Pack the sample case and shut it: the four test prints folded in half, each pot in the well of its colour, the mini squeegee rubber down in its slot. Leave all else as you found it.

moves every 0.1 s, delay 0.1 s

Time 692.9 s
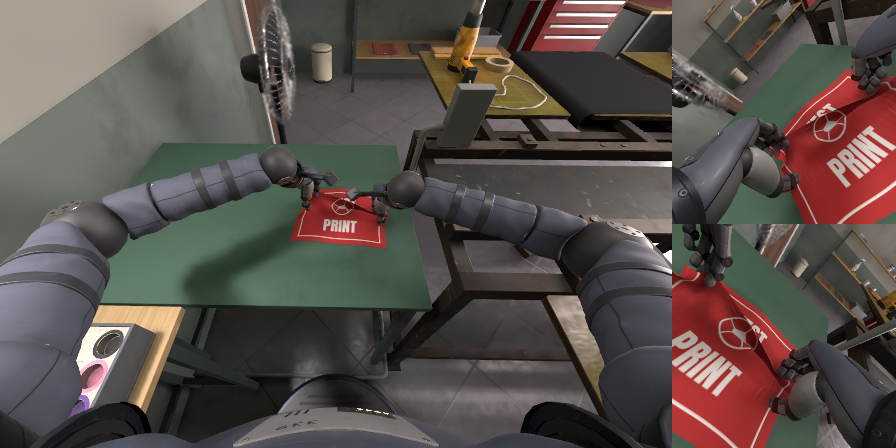C552 R531634366500600500497500600031t514520625i521565626m504567625r488566622l472568609e603580301 L484626372500600500474500403040t515481625i521426626m504425625r488425622l472423610e408575307 E500552

Rt501504499i500493500m500495500r500495500l500495500
Ri500493500m500494500r500495500l500495500
Ri500492500m500495500r500495500l500495500
Ri500492499m500494500r500495500l500495500
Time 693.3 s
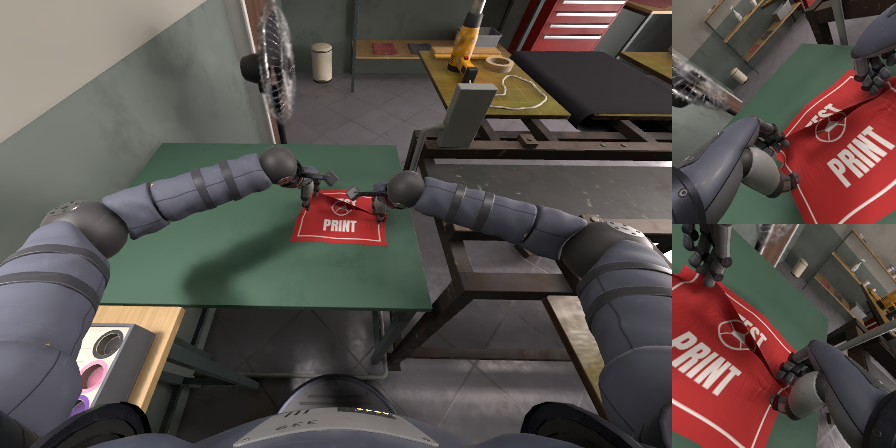C552 R532634366500600500497500600021t515524624i521559627m504560626r488560622l472561609e603580300 L484626372500600500474500403040t515481625i521426626m504425625r488425622l472423610e408575307 E500552

Ri500491499m500494500r500495500l500495500
Ri499497499m500494500r500495500l500495500
Rm500494500r500495500l501495500
Rm500494500r500495500l501495500
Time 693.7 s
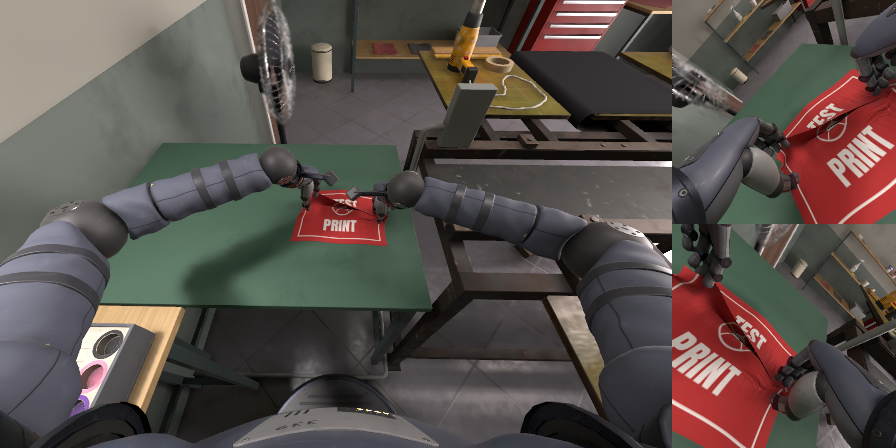C552 R532634366500600500497500600016t515524624i521555627m504554626r488555622l472556609e603580300 L484626372500600500474500403040t515481625i521426626m504425625r488425622l472423610e408575307 E500552

Rm500494499r500495500l500495500
Rt500509499i500494498m500497498r500494500l500495500
Rt502523494i499487495m501495496
Rt503535487i499480492m501492495
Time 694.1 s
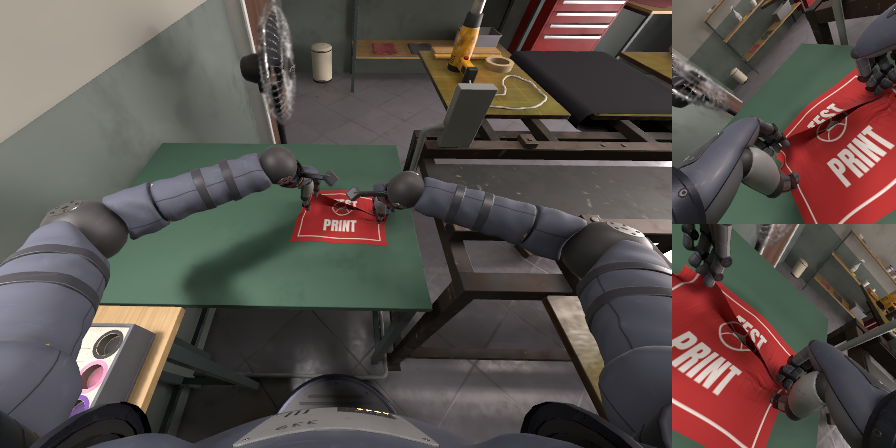C552 R531635366500600500497500600006t515528624i520550624m504549624r488548622l472549609e603580301 L484626372500600500474500403040t515481625i521426626m504425625r488425622l472423610e408575307 E500552

Rt504536485i499482492m501491496
Rm501491496
Ri500482492m501490496
Rt503532485i499480491m500489495
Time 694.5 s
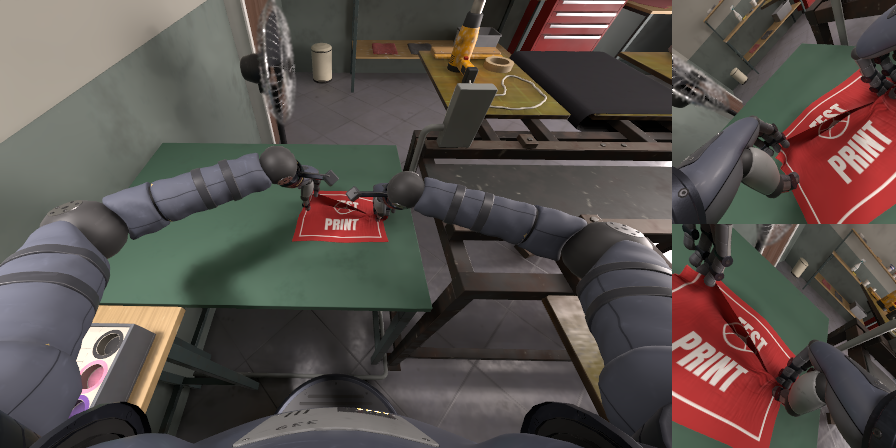C552 R532635366500600500497500600000t517534623i520549625m507549625r488547622l472549609e603580301 L484626372500600500474500403040t515481625i521426626m504425625r488425622l472423610e408575307 E500552

Rm498488495
Rt502534484i498480490
hold
Rt502535484i497480490
hold
Rt502536484 L499499500
Rt502536483
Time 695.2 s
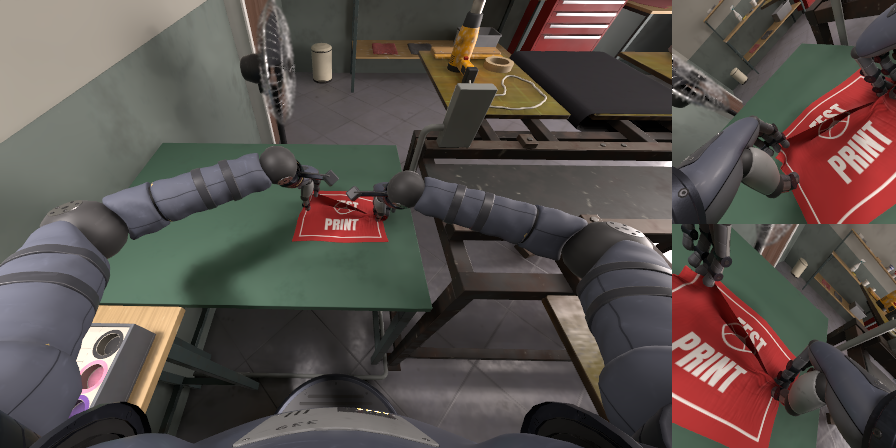C552 R532634366500600500497500600000t517533624i521547625m507547626r488547622l472549609e603580301 L484626372500600500474500403040t515481625i521426626m504425625r488425622l472423610e408575307 E500552

L499498500
L498497500
L497496501
L496495501i500499499
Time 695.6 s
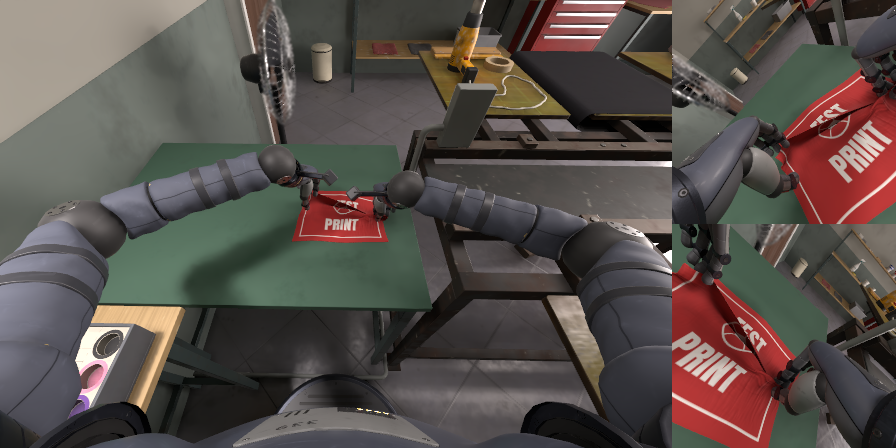C552 R532634366500600500497500600000t517533624i522548625m507548626r488547622l472549609e603580301 L484625372500600500474500403040t515481625i521426626m504425625r488425622l472423610e407575307 E500552

L495494500
L494494500m500501500
L494494501
L494494501
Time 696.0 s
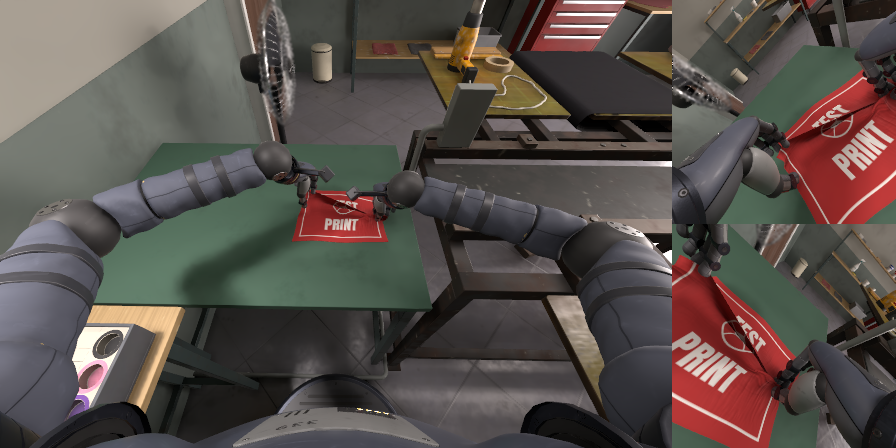C552 R531634366500600500497500600000t517533624i522548625m507547626r488547622l472549609e602580301 L482623372500600500473500404040t515481625i521427625m504425625r488425622l472423610e406574306 E500552

L494494501i499498501
L496495500
L497496500i500500501
L498497500i500501500
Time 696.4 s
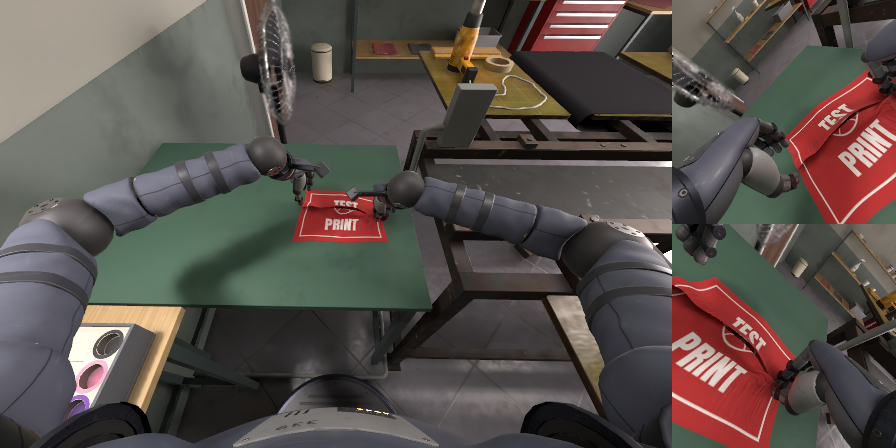C552 R532634366500600500497500600000t517533624i522548625m507548626r488547622l472549609e603580301 L480620372500600500474500403040t515481625i521425626m504426625r488425622l472423610e404572306 E500552

L498497500
hold
hold
hold
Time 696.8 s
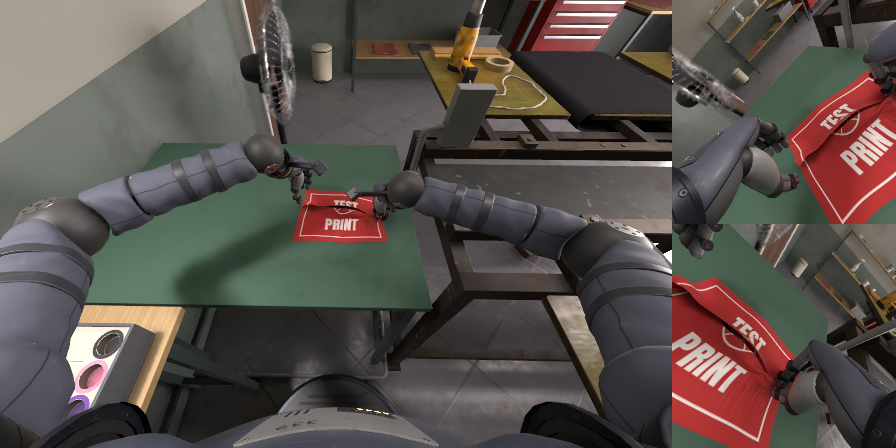C552 R532634366500600500497500600000t517533624i522548625m507548626r488547622l472549609e603580301 L479619372500600500474500403040t515481625i521426625m504426625r488425622l472423610e404572306 E500552

R500501500
R500499500
R500496500e501494502
R499493500
R499490499 L501500500
R499488499 L502500499
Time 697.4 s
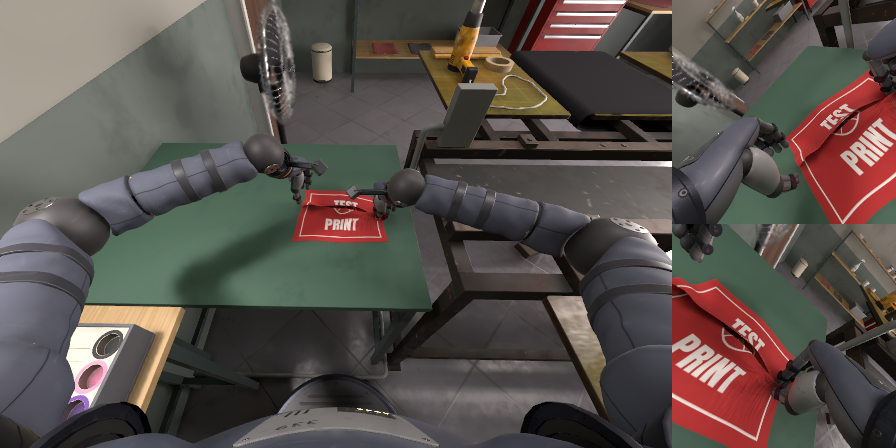C552 R532633366500600500497500600000t517533624i522548625m507548626r488547622l472549609e603578301 L479619372500600500474500403040t515481625i521426625m504426625r488425622l472423610e404572305 E500552

R500488500 L502501499
R500488500 L502501499
R499488500 L502501499
R499488500 L503501499
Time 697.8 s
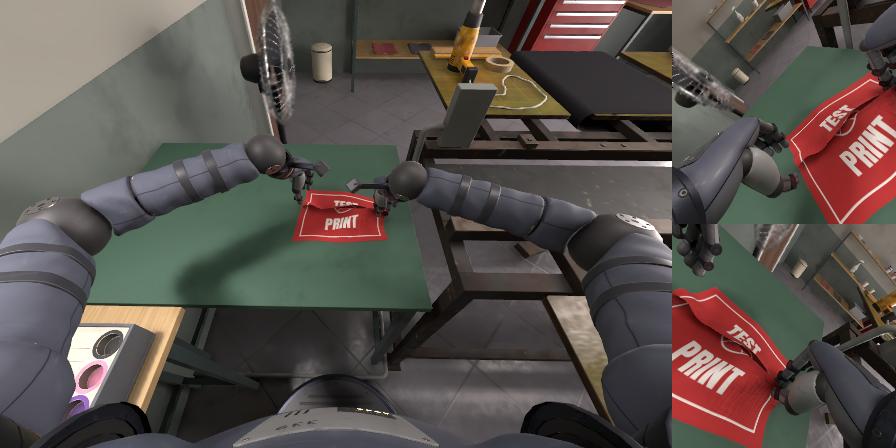C552 R531628366500600500497500600000t517533624i522548625m507548626r488547622l472549609e603576302 L480619372500600500474500403040t515481625i521426625m504426625r488425622l472423610e404572306 E500552

R499488500 L503501499
R500489500 L502500499
R500491500 L502500499
R500492500
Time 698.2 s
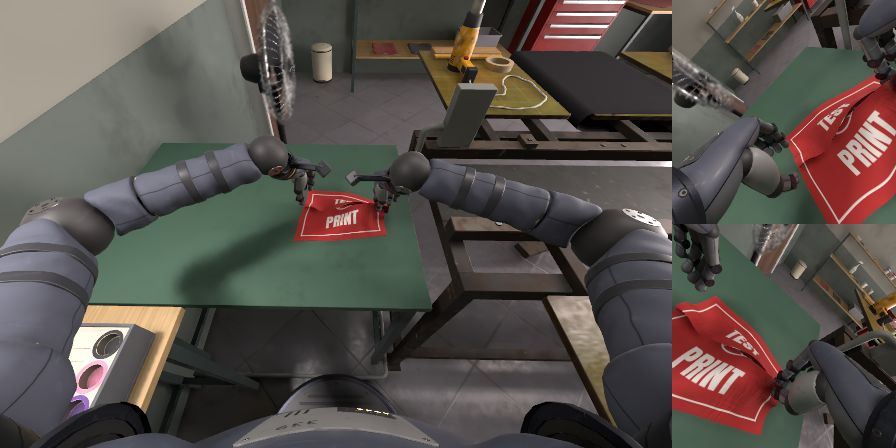C552 R531623366500600500497500600000t517533624i522548625m507548626r488547622l472549609e603574302 L481619372500600500474500403040t515481625i521426625m504426625r488425622l472423610e405572306 E500552

R499493500 L501501500
R499495500 L501501500
hold
hold
